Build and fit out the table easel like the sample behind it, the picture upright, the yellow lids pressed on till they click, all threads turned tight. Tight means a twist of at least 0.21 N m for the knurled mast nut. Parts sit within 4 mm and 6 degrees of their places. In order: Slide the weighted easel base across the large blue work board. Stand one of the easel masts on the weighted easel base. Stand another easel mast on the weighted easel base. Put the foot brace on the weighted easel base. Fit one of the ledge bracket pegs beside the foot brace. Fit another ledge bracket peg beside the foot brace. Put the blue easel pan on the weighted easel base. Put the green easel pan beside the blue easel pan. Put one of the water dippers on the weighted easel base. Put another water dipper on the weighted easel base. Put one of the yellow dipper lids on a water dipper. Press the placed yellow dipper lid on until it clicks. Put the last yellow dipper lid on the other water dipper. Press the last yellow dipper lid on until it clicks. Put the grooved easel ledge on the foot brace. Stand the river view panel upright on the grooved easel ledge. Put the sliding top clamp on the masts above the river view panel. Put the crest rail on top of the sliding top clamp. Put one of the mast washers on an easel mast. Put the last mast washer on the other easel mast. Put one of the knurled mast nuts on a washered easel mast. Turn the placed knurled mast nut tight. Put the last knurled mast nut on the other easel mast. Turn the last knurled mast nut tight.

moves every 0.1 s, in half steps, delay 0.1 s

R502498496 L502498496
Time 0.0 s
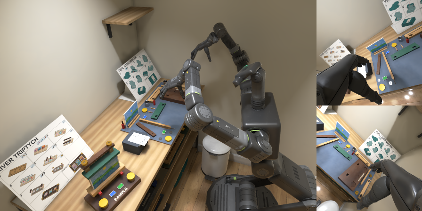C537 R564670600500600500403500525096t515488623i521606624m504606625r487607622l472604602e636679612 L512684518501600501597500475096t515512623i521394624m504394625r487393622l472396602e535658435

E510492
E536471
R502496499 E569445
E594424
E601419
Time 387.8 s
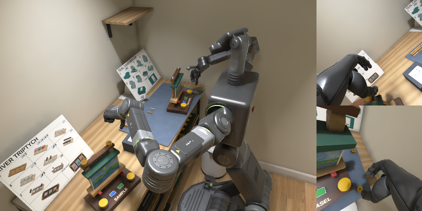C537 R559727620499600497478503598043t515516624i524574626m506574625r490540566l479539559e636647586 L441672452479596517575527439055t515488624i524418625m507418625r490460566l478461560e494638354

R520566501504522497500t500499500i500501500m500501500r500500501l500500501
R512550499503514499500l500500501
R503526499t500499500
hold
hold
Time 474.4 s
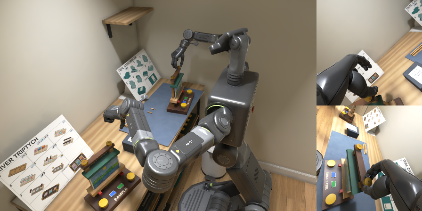C537 R527686613501600500410501456020t515530624i524564625m506566625r491540559l479540553e616644593 L441672452480596517575527439055t515488624i524418625m507418625r490460566l478461560e494638354

R497498501500600500500
R497498501502600501500r499501499l500501499
R498498499502600501500
R498498499500600500500
R498498499500602500500t502511497i499495498r500502499e470472507
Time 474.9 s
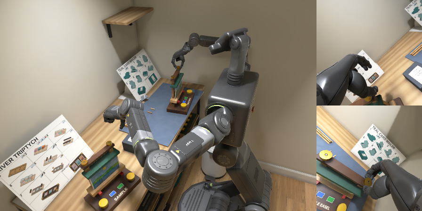C537 R527686613500600500409500541020t515530624i524563625m506566625r490542556l478541551e625648591 L441672452480596517575527439055t515488624i524418625m507418625r490460566l478461560e494638354

R497498501500608500500
R499498502500616500500
R500498500500622500500
R500498500501624498500e387446505
R500498500501624498500
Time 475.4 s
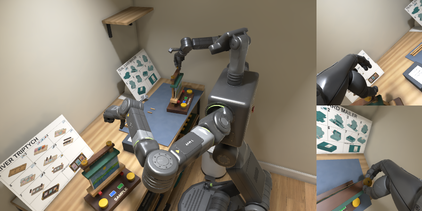C537 R527687613500600499480501598020t516530624i524563625m506565625r490543556l478541551e611640593 L441672452480596517575527439055t515488624i524418625m507418625r490460566l478461560e494638354

R500498500501626498500
R501498498500604500500e411480490
R501498498500556500500
hold
R504498500500502500500
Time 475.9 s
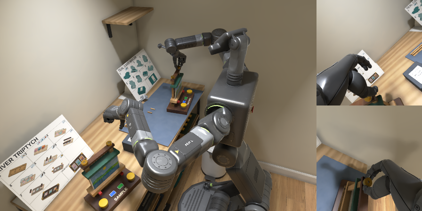C537 R526687613500600500563500577020t516530624i524563625m506565625r490543556l478541551e589632592 L440672452480596517575526439055t515488624i524418625m507418625r490460566l478461560e494638354

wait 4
R503496499
hold
Rt500512497
hold
hold
R502498501500498500500t500507498i499497499m500496498
R500498500500496500500t500501500i500499500m500499500
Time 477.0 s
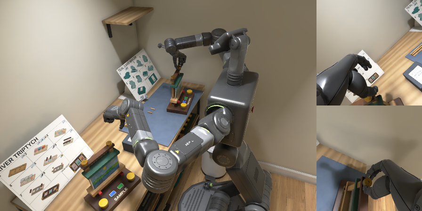C537 R527687613500600500564500577020t515530624i524563625m506565625r490543556l478541551e588632592 L440672452480596517575527439055t515488624i524418625m507418625r490460566l478461560e494638354

R500496500500486500500t500499500i500501500m500501500
R500496500500470500500t500499500i500502500m500502500
R502498501500438500500t500498500i500503500m500502500
R503500499500406500500t500498500i500503500m500503500
R504498497499388502500t500495500i500505500m500504500r500499502l500499502e603530505
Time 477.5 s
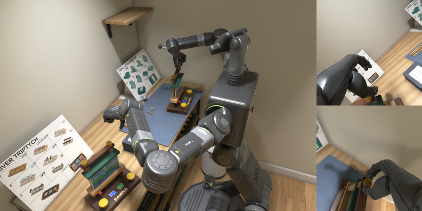C537 R526686614501600500545500589024t515527624i524565625m506567626r490543556l478541551e593633593 L440672452480596517575526439055t515488624i524418625m507418625r490460566l478461560e494638354

R504498497501382503500t500495500r500498506l500498505
R503498499501382503500t500497500r500499504l500499504
R503500499500384500500r500497504
R500498500500388500500i500501501r500498504l500500502
R498498499499392502500
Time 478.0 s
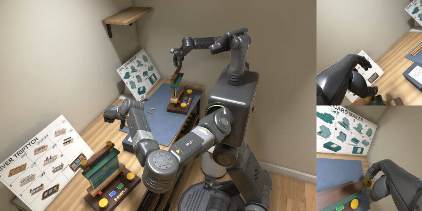C537 R527686613501600500451501587034t515522625i524570625m506571626r490541561l478540555e618643593 L441672452480596517575527439055t515488624i524418625m507418625r490460566l478461560e494638354

R498498499499398502500i500501500
R500498500499400502500r500500502l501500502
R499498502499402502500
R499498502499402502500r500501501e478484504
R497498501499400502500r500501501l500500501
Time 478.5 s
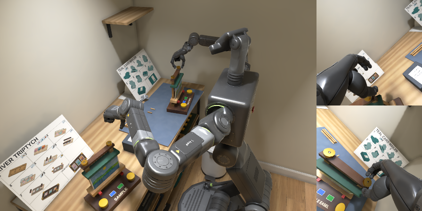C537 R527686613501600500401501517034t515522625i524572625m506571626r490539565l479540558e624648591 L441672452480596517575527439055t515488624i524418625m507418625r490460566l478461560e494638354

R498496499502394501500l500499501
R499500497500388500500
R499498497500382500500
R498498499499386502500
R497498496499422502500
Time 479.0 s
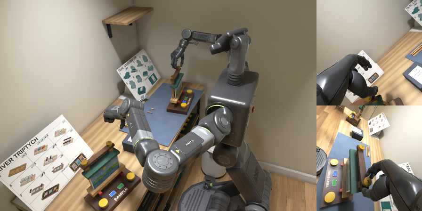C537 R527686614501600500427501432035t515522625i524572625m506571626r490540566l479539559e607643594 L441672452479596517575527439055t515488624i524418625m507418625r490460566l478461560e494638354

R499498497500464500500
hold
hold
R504498497
R504498497500502500500t500506500i500495500m500494500
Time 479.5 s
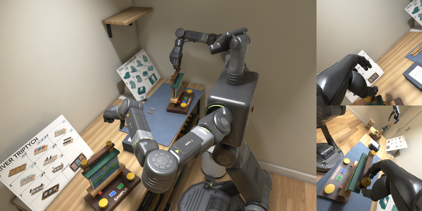C537 R526686614500600500455500411035t515522625i524572625m506571626r490540566l479539559e597642595 L441672452480596517575527439055t515488624i524418625m507418625r490460566l478461560e494638354

R505500498500504500500t500511500i500490500
R506498496501506498500t499505500i500490500m500494500
R504498497501508498500t500505500i500495500m500494500
R504498497500512500500t500503499i500500499m500498499
R503498499500518500500t501509497i499498499m500497498r500500498l500501498
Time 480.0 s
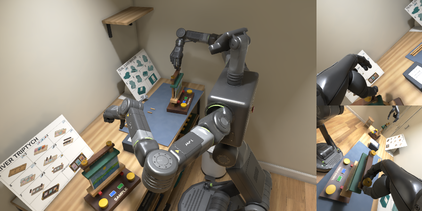C537 R527686613501600500452500412022t515528625i524563626m506565626r490540566l479539559e599642595 L440672452480596517575527439055t515488624i524418625m507418625r490460566l478461560e494638354

R503498499500530500500t502513496i499496498m500495497r500500497l501500497
R501498498500544500500t502509498i499497499m500495498l501501497
R503498499502564501500i499496499m500494498r500500497l501501497
R503498499502588501500r500500497
R503498499502602501500t501510498m499493498r500500497l500500498
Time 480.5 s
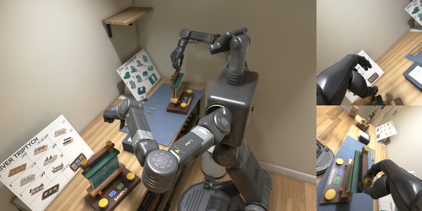C537 R527687613501600500427501432020t515530624i523564625m507566625r490540563l479540556e608644594 L440672452480596517575526439055t515488624i524418625m507418625r490460566l478461560e494638354

R501498498499606502500t501511497i500495499r500500497l500500498
R500498500501604503500t501512496m499492497l500500498
R500498500502602501500r500501497l500501498
R498498499500598500500l500501498
R497498501500600500500t501511497i498494498
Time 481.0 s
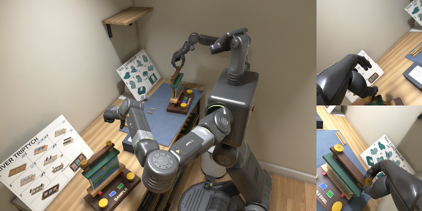C537 R527687613501600500401500513019t515531624i524564625m506566626r490540559l479541553e625649591 L441672452480596517575527439055t515488624i524418625m507418625r490460566l478461560e494638354

R499498502500602500500r499501499l500501499e482482504 Le500502500
R499498502500606500500
R499498502500610500500
R500498500502612501500r500501499
R500498500503614499500e407450511
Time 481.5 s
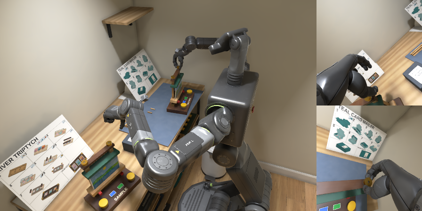C537 R527687613500600499447501585019t516530624i523563625m506565625r490542557l478542551e619645592 L441672452480596517575527439055t515488624i524418625m507418625r490460566l478461560e493638354

R502498501500614500500
R502498501500614500500
R503498499501582498500
R503498499501540498500
hold
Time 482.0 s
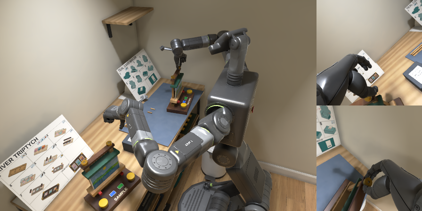C537 R527687613500600500535500594019t516530624i523563625m506565625r490542556l478542551e597636594 L440672452480596517575526439055t515488624i524418625m507418625r490460566l478461560e493638354

hold
hold
hold
R500498500500498500500t500507498i500497499m500496498
R500498500500494500500t500501500i500499500m500499500
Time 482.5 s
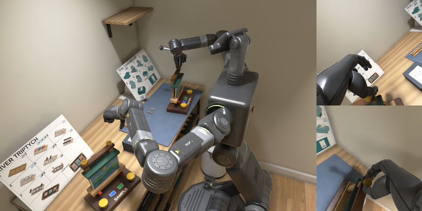C537 R527687613500600500539500592019t516530624i523563625m506565625r490542556l478542551e596636594 L440672452480596517575527439055t515488624i524418625m507418625r490460566l478461560e494638354

R500496500500486500500t500499500i500501500m500501500
R501496498500470500500t500499500i500502500m500502500e527500500
R501498498500434500500t500498500i500502500m500502500
R503500499499400502500t500498500i500503500m500503500
R504498500499382502500t499494500i500505500m500504500r500499502l500499502
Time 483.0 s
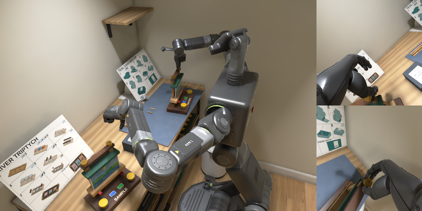C537 R526687613501600500507500600025t516527624i524566625m506567625r490542556l478542551e601637594 L440672452480596517575526439055t515488624i523418625m507418625r490460566l478461560e493638354

R504496500500378500500t499495500r500499504
R501496498500384500500t499497500i500503500l501498505
R498498499499392502500r500499506l500499503
R497498501499396502500
R499498502501398503500r500499505l501498503
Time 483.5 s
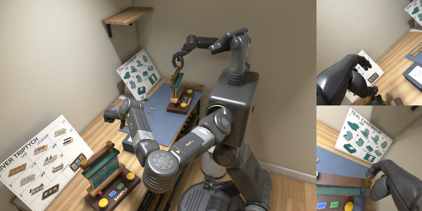C537 R527687613501600500421501561034t515522624i524571625m506571625r490541562l478540555e622647592 L441672452479596517575527439055t515488624i524418625m507418625r490460566l478461560e493638354

R500498500501400503500r500500502e501498498
R500498500499402502500r500500502l501499503
R498498499499402502500
R498498499500398500500
R498498499500392500500l500501501e423470515
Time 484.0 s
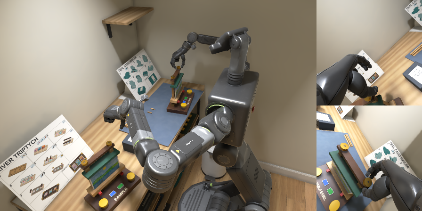C537 R527687613501600500402501480034t515522624i524571625m506571625r490540566l479538559e622647592 L441672452479596517575527439055t515488624i524418625m507418625r490460566l478461560e493638354

R498498499500386500500
R498496499499382502500
R497496496499400502500
R499498497500440500500
hold
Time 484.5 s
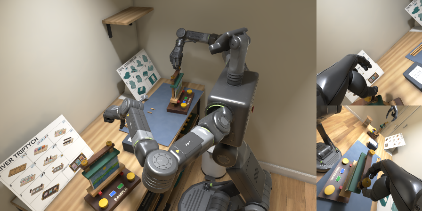C537 R526686613500600500455500411034t515522624i524571625m506571625r490540566l479539560e599642595 L440672452480596517575527439055t515488624i524418625m507418625r490460566l478461560e494638354

hold
hold
hold
hold
R499498497
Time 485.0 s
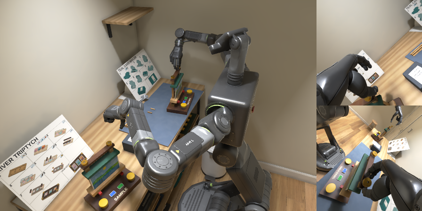C537 R527687613500600500459500409034t515522624i524571625m506571625r490540566l479539560e596642595 L441672452480596517575527439055t515488624i524418625m507418625r490460566l478461560e493638354

R499498497
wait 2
R503498499500502500500t500505500i500496500m501495500
R506498501500504500500t500511500i500490500
R506498501499506502500t500505500m500495500
R503498499499510502500t500505500i500496500m500495500
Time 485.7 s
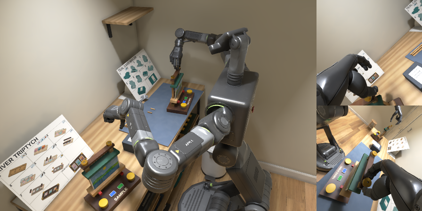C537 R527687613500600500458500409025t515527625i524567625m507567625r490540566l479539560e596642595 L441672452480596517575527439055t515488624i524418625m507418625r490460566l478461560e493638354

R501498498500516500500t501502499i500499499m500498499
R501498498500524500500t501508498i499497499m500497499r500500499l500500499e525496499
R501498498500538500500t502512497i499495499m499496498r500500497l500500497
R501498498500554500500t501509497i499496499l501500497
R503498499500578500500t501509498m500495498r500500497
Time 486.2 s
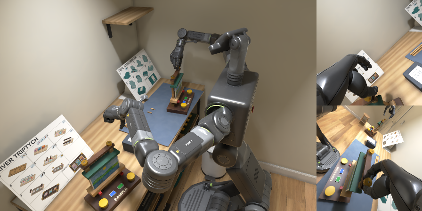C537 R527687613500600500442500418020t515529624i524563625m506566626r490540565l479539559e602642595 L440672452480596517575526439055t515488624i524418625m507418625r490460566l478461560e493638354

R503498499500598500500r500500497l501501498
R503498499502608501500i499495499r500500497l500500498
R501498498502606501500t501511497i499494498m500493497r500500497l500500498
R498498499502602501500t502512496i499493498r500500497l500500498
R497498501500600500500l500501498
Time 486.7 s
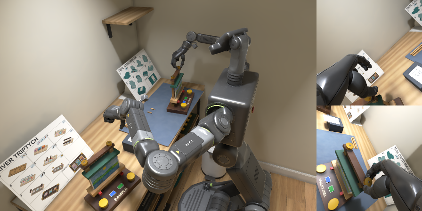C537 R527687613501600500401501484020t515530624i524564625m507566625r490540561l479540555e621647592 L441672452480596517575527439055t515488624i524418625m507418625r490460566l478461560e494638354

R497498501499600502500m499493498r500501497l500501498
R498498499499600502500t501512497l500501498
R498498499500600500500e477480506
R498498499501606498500r499501499l500501499
R499498502501612498500e435456514
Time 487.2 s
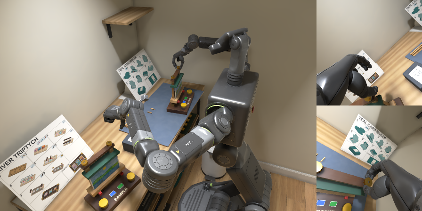C537 R527687613500600499424500565019t515530624i524563625m506566625r490541557l479541552e624648591 L441672452480596517575527439055t515488624i524418625m507418625r490460566l478461560e493638354

R499498502500614500500
R500498500500616500500r500502499
R500498500500614500500t501510497i499496499m500495498e395454503
R500498500501600498500t501509498
R501496498501560498500
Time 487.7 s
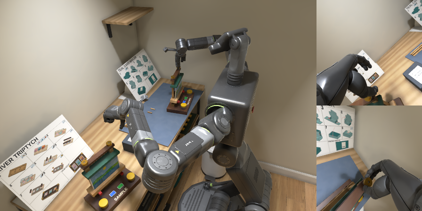C537 R526687613500600499511501599019t515530624i524563625m506565625r490543556l478542551e603637594 L440672452480596517575527439055t515488624i524418625m507418625r490460566l478461560e493638354

R503498499500524500500
Rt501509498m500495498
hold
hold
R501498498
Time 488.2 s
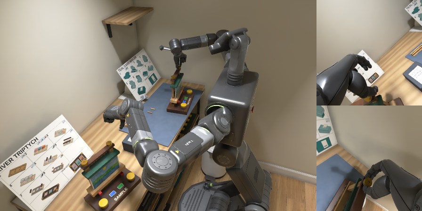C537 R526687613500600500537500593020t515529624i523563625m507565625r490543556l478542551e596635594 L440672452480596517575527439055t515488624i524418625m507418625r490460566l478461560e493638354

Rt500506498i500498499m500497499
R501498498500498500500t500501500i500499500m500499500
R500498500500492500500t500499500i500501500m500501500
R500498500500482500500t500498500i500501500m500501500
R501498498500464500500t500498500i500502500m500502500
R501498498500430500500t500498500i500503500m500503500
R503498499500400500500t500495500i500506500m500505500r500499502l500499501
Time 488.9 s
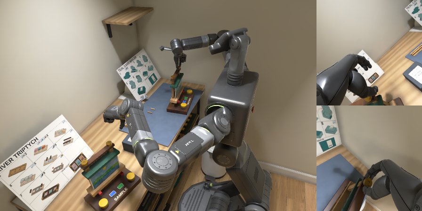C537 R526687613500600500525500597024t515527624i524565625m507567626r490543556l478542551e599636594 L440672452480596517575527439055t515488624i524418625m507418625r490460566l478461560e493638354

R503498499502386501500m500503500r500497503l500500503e600538493
R502498501501382503500r500499505l500499503
R501498498499386502500r500499503l501498506
R500498500499390502500r500501505
R500498500499398502500r500499505l500500503
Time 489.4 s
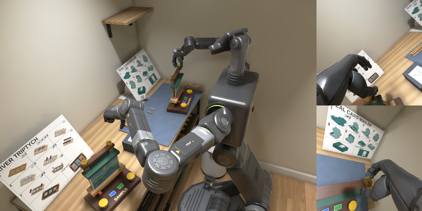C537 R527687613501600500437501578034t514522624i524571625m507571626r490541560l478540555e621645592 L441672452480596517575527439055t515488624i524418625m507418625r490460566l478461560e494638354

R499498502501402503500l500500502
R499498502501404503500r500500502
R498498499500402500500r500500501
R498498499500400500500e459478510
R498498499500394500500
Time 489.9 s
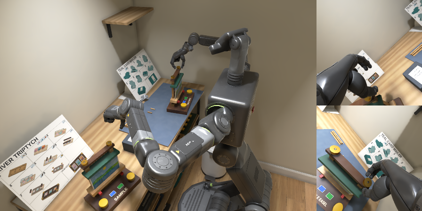C537 R527687613501600500400501503034t514522624i524571625m507571626r490541566l478539559e623648591 L441672452479596517575527439055t515488624i524418625m507418625r490460566l478461560e493638354

R498496499499390502500
R499498497500384500500
R498498499499390502500e390476509
R499498497499426502500
R499496497
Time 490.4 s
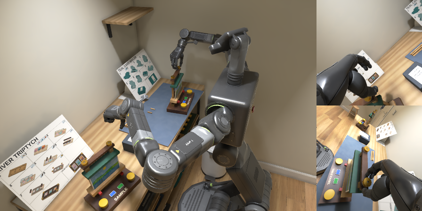C537 R526687613500600500438500421034t514522624i524571625m507571626r490540566l478539559e603642595 L441672452480596517575527439055t515488624i524418625m507418625r490460566l478461560e493638354

hold
hold
hold
hold
R503498499t501503500i500498500m500497500
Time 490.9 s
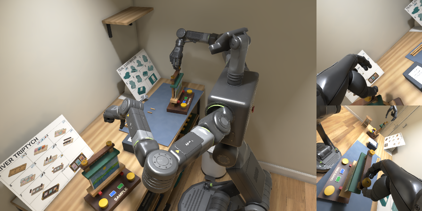C537 R526687613500600500450499413034t514522624i524571625m507571626r490540566l478539559e599641595 L441672452480596517575527439055t515488624i524418625m507418625r490460566l478461560e493638354

R505498498503504499500t501509500i500492500m500494500
R507498499503506499500t500505500i500490500
R505498498500510500500t500505500i500495500m500494500
R503498499500516500500t500501500i500499500m500499500
R501498498500524500500t501506499i499498499m500497499r500500499
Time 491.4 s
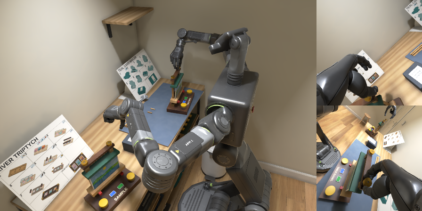C537 R527687613500600500446500416022t514528625i524564626m507566626r490540566l478539559e601641595 L441672452480596517575527439055t515488624i524418625m507418625r490460566l478461560e494638354

R500498500500538500500t502510497i499496498m499496497r500500497l501500497
R501498498500554500500
R503498499500578500500t502510498i499494499m500494498r500500497
R503498499502596501500t502509498r500500497l501500498
R501498498501604503500l501501498
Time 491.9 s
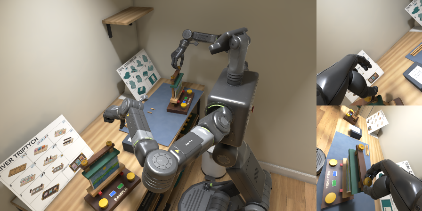C537 R527687613501600500413501450020t515530624i524565625m506565625r490540562l479539556e612644594 L440672452480596517575526439055t515488624i524418625m507418625r490460566l478461560e493638354

R501498498501602503500t502511497i499492498m500493498r500500497l500500498
R500498500499600502500t502513497l500500498
R498498499500600500500r500501497l500500498
R497498501500598500500l500501498
R497498501500600500500e487488503
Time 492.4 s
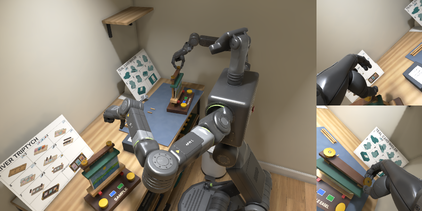C537 R527687613501600500406500534020t515530624i525564626m507565625r490541558l479540553e625649591 L441672452480596517575527439055t515488624i524418625m507418625r490460566l478461560e494638354

R497500501500602500500t502513496r499501498l500501499
R499498502500608500500e447460511
R499500502500610500500
R500498500502612501500i498492498r500502499l500501499
R500500500500612500500t502509497i498494498m499496498
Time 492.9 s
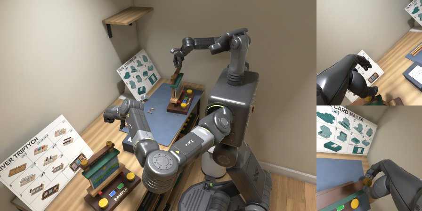C537 R527687613500600500468500595020t515529624i525564626m507564625r490542556l478541552e616642593 L441672452480596517575527439055t515488624i524418625m507418625r490460566l478461560e493638354

R500500500500612500500t502510497e396458501
R500498500501594498500t502509498m500496499
R500498500501554498500t502511498
R503498499500520500500t502510498
hold
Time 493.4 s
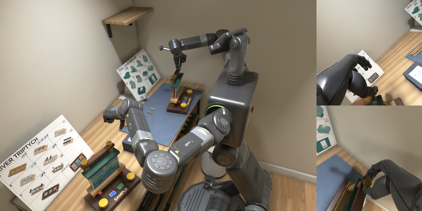C537 R526687613500600500539500592020t515529624i524564625m506564626r490543556l478542551e596634593 L440672452480596517575526439055t515488624i524418625m507418625r490460566l478461560e493638354

hold
hold
R500498500
Rt501506499i499497499m500498499
R498498499500498500500t500501500i500499500m500499500
R498498499500492500500t500499500i500501500m500501500
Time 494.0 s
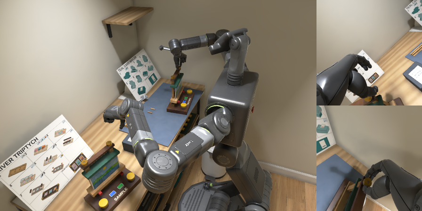C537 R527687613500600500539500592021t515529625i524564625m507564626r490543556l478542551e595634593 L440672452480596517575527439055t515488624i524418625m507418625r490460566l478461560e493638354

R500498500500482500500t500499500i500501500m500502500
R500500500500460500500t500498500i500502500m500502500
R502500501500426500500t500497500i500503500m500503500
R503498499500398500500t500495500i500505500m500505500r500498502l500499502e592534500
R503496499499384502500r500499504l500499503
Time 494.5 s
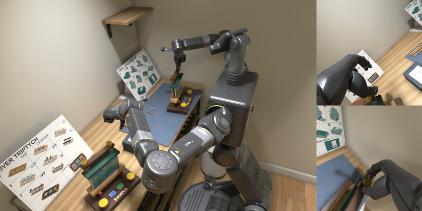C537 R526687613501600500512500599026t515526625i524567626m507567626r490543556l478542551e602637594 L440672452480596517575526439055t515488624i524418625m507418625r490460566l478461560e493638354

R503496499499384502500r500498507l501498506
R501498498499388502500l500499504
R500498500502392501500r500500504l500500502
R499498502501396503500r500500502l500500502
R499498502499398502500r500500502
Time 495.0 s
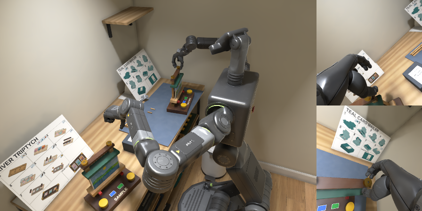C537 R527687613501600500425501566034t515522625i524571626m507572626r490541563l478540556e623647591 L441672452480596517575527439055t515488624i524418625m507418625r490460566l478461560e494638354

R500498500499402502500
R498496499500402500500r500500502l501500501e478484504
R498498499500400500500r500499501
R498496499500396500500r500499501
R498500499500392500500l500499501
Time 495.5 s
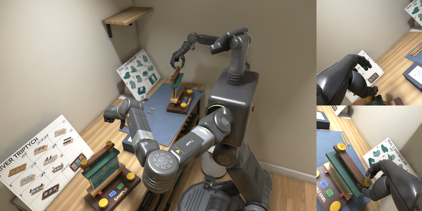C537 R526687613501600500401501487034t515522625i524571626m507572626r490541566l479540558e621646592 L441672452479596517575527439055t515488624i524418625m507418625r490460566l478461560e493638354

R498498499500388500500
R499498497499394502500e396476510
R499498497499430502500
hold
hold
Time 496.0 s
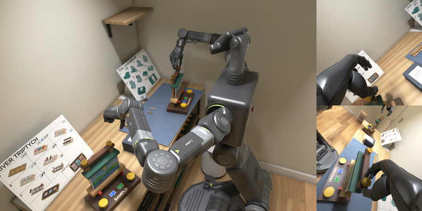C537 R526687613500600500445500417034t515522625i524571626m507572626r490540566l478539559e601641595 L440672452480596517575526439055t515488624i524418625m507418625r490460566l478461560e494638354

hold
hold
hold
R502498496500502500500t500505500i500496500m500495500
R505498496500504500500t500506500i500494500m500494500
